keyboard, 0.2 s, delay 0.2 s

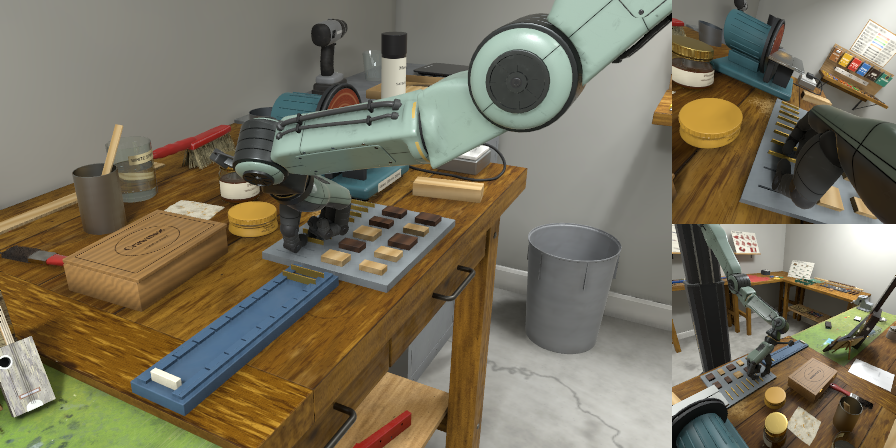R -54 452 932, -9 97 22, 64 -11 76, 1, tips 22 42 128, 24 72 130, 8 52 89, -13 49 79. Base. Camera 463, -1 41 91, 100 2 0

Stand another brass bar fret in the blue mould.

> d1 r1 w2 x1 thumb 0 1 0 index 1 -2 0
